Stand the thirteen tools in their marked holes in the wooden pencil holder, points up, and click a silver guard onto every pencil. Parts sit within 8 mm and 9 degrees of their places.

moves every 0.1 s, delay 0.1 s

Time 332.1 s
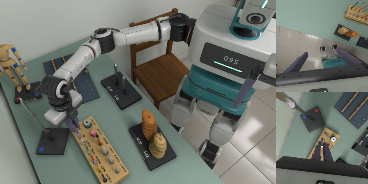C553 R438694347500600500556500583010e466639416 L584624322500600500414500551128e657574325

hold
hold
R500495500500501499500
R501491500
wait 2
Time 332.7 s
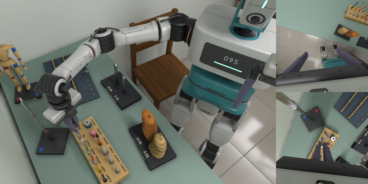C553 R439691347501600500556500583011e466639415 L584624322500600500414500551128e657574325

R500500500
hold
R500501500
R500505500
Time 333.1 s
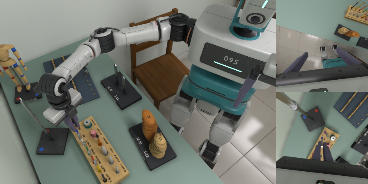C553 R439691347501600500556499583010e466638415 L584624322500600500414500551128e657574325

R500509500500500500510
R500507500
hold
hold
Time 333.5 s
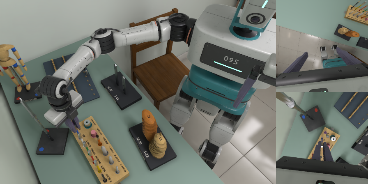C553 R439694347501600500556499583014e466639416 L584624322500600500414500551128e657574325

hold
hold
hold
hold
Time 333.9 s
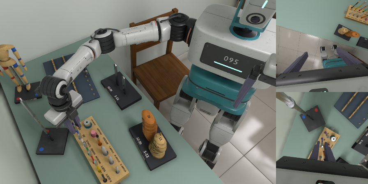C553 R439694347501600500556499583020e466640416 L584624322500600500414500551128e657574325

hold
hold
hold
hold
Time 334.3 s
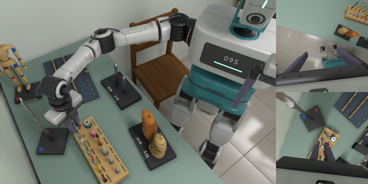C553 R439694347501600500556499583020e466639416 L584624322500600500414500551128e657574325

hold
hold
R500491500
R500481501
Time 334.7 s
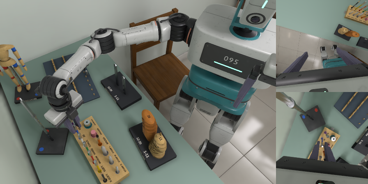C553 R439694347501600500556499583020e466639416 L584624322500600500414500551128e657574325

R500470506500499498500
R499466515499497496500
R498475530498495493500
R498490544498493489500
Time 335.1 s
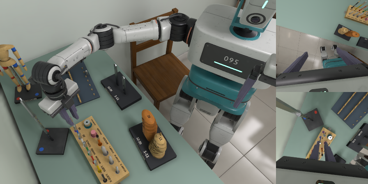C553 R439681352505600499554498584020e466635417 L584624322500600500414500551128e657574325

R497501551498493488500e495502541
R496505551497494490500e497502543
R496507550497495492500
R496509550497495493500
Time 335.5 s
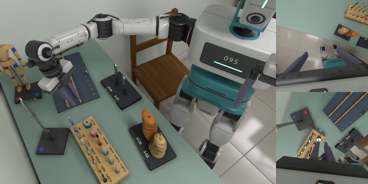C553 R437681374520598496545495589020e464635434 L584624322500600500414500551128e657574325

R496511550497495494500
R495512550497495496500
R495513550498495498500
R495514550498495499500
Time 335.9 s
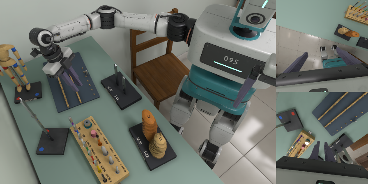C553 R435686396527596493537496593020e466637452 L584624322500600500414500551128e657574325

R494516549498494499500
R494517549499493500500
R494519548499492501500
R494520548499491502500
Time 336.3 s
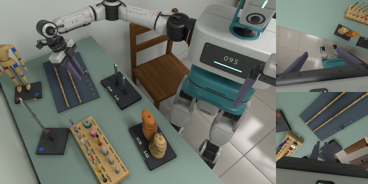C553 R433693417529596493528498596020e472635466 L584624322500600500414500551128e657574325

R494521548500491502500
R494523546500490502500
R495525542500490502500
R496524536500491501500
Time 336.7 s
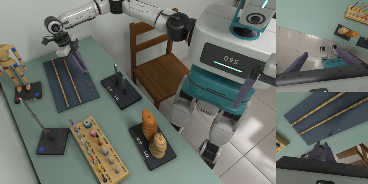C553 R430703438527596496514500599020e477632476 L584624322500600500414500551128e657574325

R497519523500494501500
R499514511500497501500
R500507504
hold
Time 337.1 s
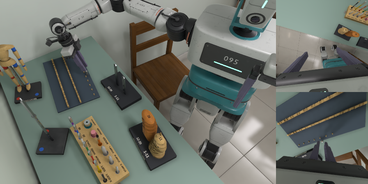C553 R429710446526597498506500600020e479631478 L584624322500600500414500551128e657574325

hold
R501506500501500500500
R501513500
R502517499
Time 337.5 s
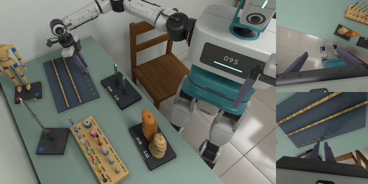C553 R429712447526597499506500600020e479631478 L584624322500600500414500551128e657574325

R502517499
R502516499
R501514500
R501510500
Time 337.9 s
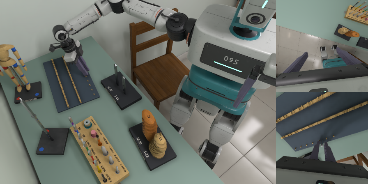C553 R430720446526597499506499600020e478632477 L584624322500600500414500551128e657574325

R501506500
hold
R500504500
R500504500501500499480
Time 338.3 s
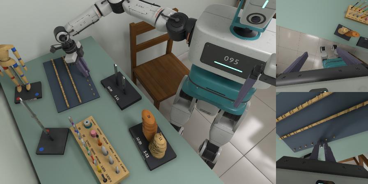C553 R430721446526597498506500600020e478632477 L584624322500600500414500551128e657574325

hold
hold
hold
hold
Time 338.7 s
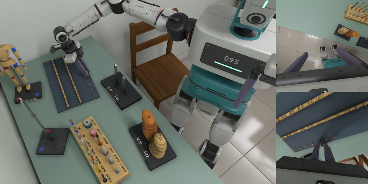C553 R430721445526597498506500600010e477632476 L584624322500600500414500551128e657574325

hold
hold
hold
R501495503
R502486500501501500500e503500506
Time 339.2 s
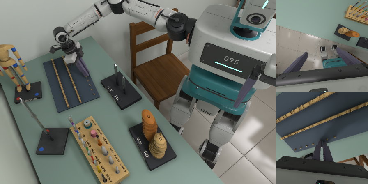C553 R430721445526597498506500600010e477632476 L584624322500600500414500551128e657574325

R504474486500503500500e504501506
R507468474500505500500
R510469465500507500500
R512472460500508500500
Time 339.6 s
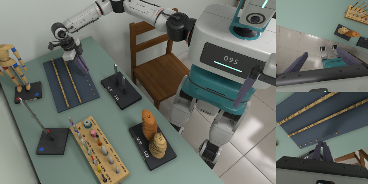C553 R432711440526597498511499599010e479632478 L584624322500600500414500551128e657574325

R513474457500509500500
R513476455500509499500
R513479455500510499500
R513481454500510499500
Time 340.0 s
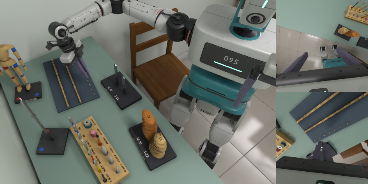C553 R437700422525597495523499597010e477633475 L584624322500600500414500551128e657574325

R513482453499510500500
R513483453499510500500
R513484452500510500500
R513485452500510500500
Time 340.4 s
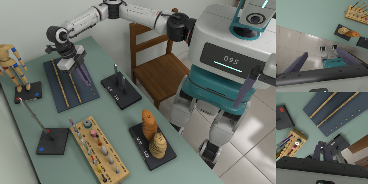C553 R443692402524597491538499593010e472635467 L584624322500600500414500551128e657574325

R514486452500510500500
R514487452499510500500
R514488451499511500500
R513490451500511500500
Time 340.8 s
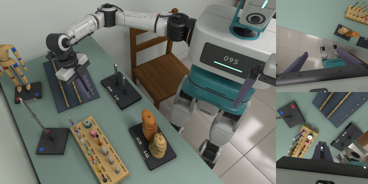C553 R449685381522597488551499586010e467637454 L584624322500600500414500551128e657574325

R513491451500510500500
R513492451499510500500e496498465
R514493451499511500500e498497463
R514494451500511500500e500496461
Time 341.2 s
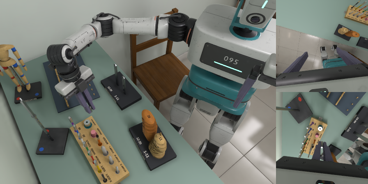C553 R455681359520597485564499577010e464637438 L584624322500600500414500551128e657574325

R514496451500510501500
R513498450499510501500
R513500450499511500500
R513501451500511500500
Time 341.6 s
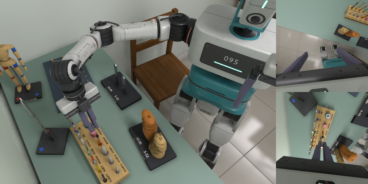C553 R461679337517597482576499565010e465636420 L584624322500600500414500551128e657574325

R513503450499511501500
R514506451499510501500
R513510456499509501500
R510512462499508501500
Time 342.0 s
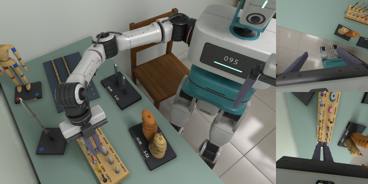C553 R467681316514597479585499552010e471635401 L584624322500600500414500551128e657574325

R506513475499506500500
R503511488500503500500
R500507496
hold
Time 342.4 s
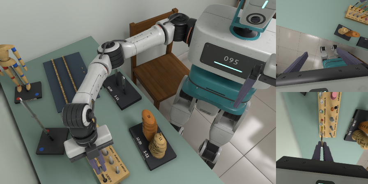C553 R470686304511597478590499545010e477636391 L584624322500600500414500551128e657574325

hold
hold
R500501500499500499500
R499503499
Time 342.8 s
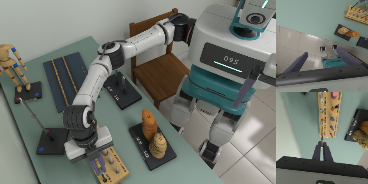C553 R470686304511597478590500545010e477636391 L584624322500600500414500551128e657574325

R499505499499500499500
R500507499
R500509500
R500510500
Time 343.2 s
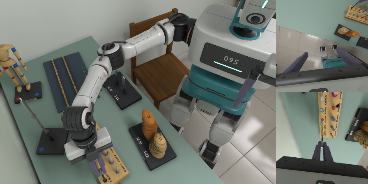C553 R470689303513596477590499544010e476637391 L584624322500600500414500551128e657574325

R500509500
R500508500
R501509500
R501511500
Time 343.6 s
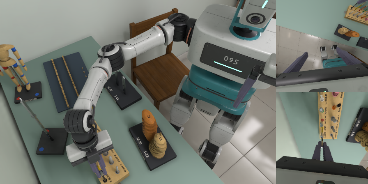C553 R470693303513596477590499545010e476639392 L584624322500600500414500551128e657574325

R500515500
R499518501
hold
R499516502
R499510502
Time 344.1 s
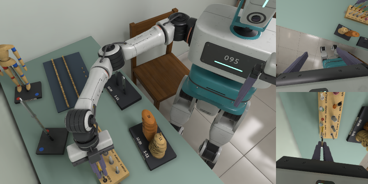C553 R470693303512596475590500545010e476640392 L584624323500600500414500551128e657574325

R499503502
R499498502
R500493501
R501492500
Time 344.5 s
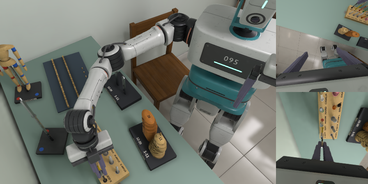C553 R470693303512596477590499545010e476639392 L584625322500600500414500551128e657574325

hold
hold
hold
R500503500
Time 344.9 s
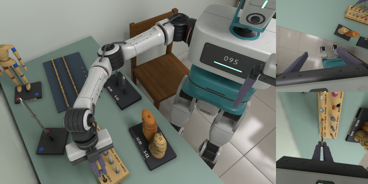C553 R470691303512596477590499544010e476638392 L584624322500600500414500551128e657574325

R500506500500500500510
R500505500
hold
hold
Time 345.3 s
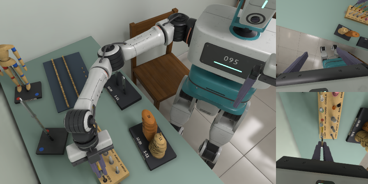C553 R470693303512597477590499545014e476639392 L584624322500600500414500551128e657574325

hold
hold
hold
hold
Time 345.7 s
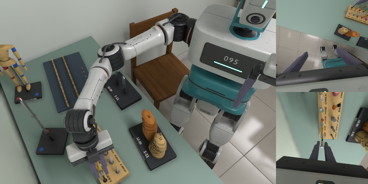C553 R470692303512596477590499544020e476639392 L584624322500600500414500551128e657574325

hold
hold
hold
hold
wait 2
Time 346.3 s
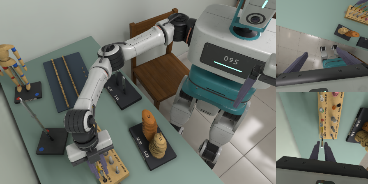C553 R470692303512596477590499544020e476639392 L584624322500600500414500551128e657574325

R499492501
R499482504
R498473514
R498469525
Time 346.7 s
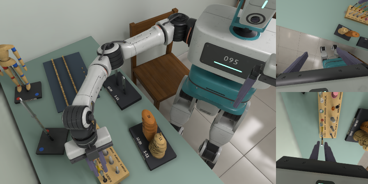C553 R470687305512596477590499545020e476638392 L584624322500600500414500551128e657574325

R499471535499500501500
R500476542499500502500
R500481546
R501484547
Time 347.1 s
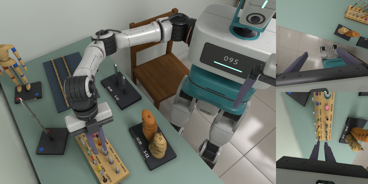C553 R469675321510596475590502544020e469634406 L584624322500600500414500551128e657574325

R502488549501500500500
R502491550
R502494550
R503497550
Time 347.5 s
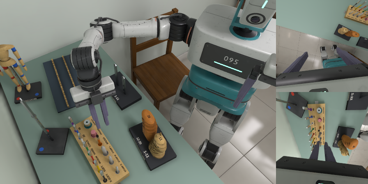C553 R470670342509596475590503544020e465634426 L584624322500600500414500551128e657574325

R504499551501500498500
R504502550502500497500
R505505546
R505508541501499498500
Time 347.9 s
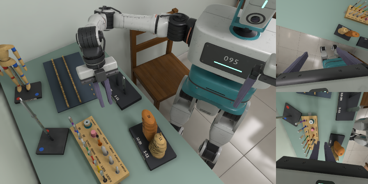C553 R471670364510596476590501544020e465635447 L584624322500600500414500551128e657574325

R503506529501499498500
R501503517
R501502508
hold
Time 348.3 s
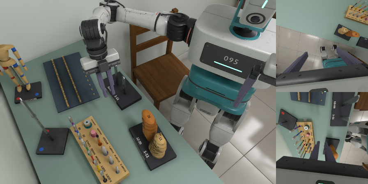C553 R473672375512596477590499544020e469634460 L584624322500600500414500551128e657574325

hold
hold
hold
hold
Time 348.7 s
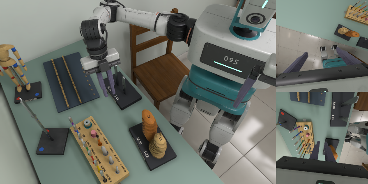C553 R473672375512597477590499544020e469634461 L584624322500600500414500551128e657574325

hold
hold
hold
hold
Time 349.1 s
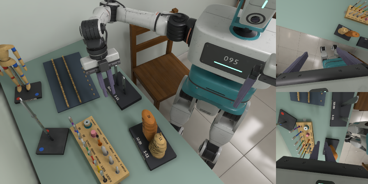C553 R473672375512597477590499544020e469634461 L584624322500600500414500551128e657574325

done
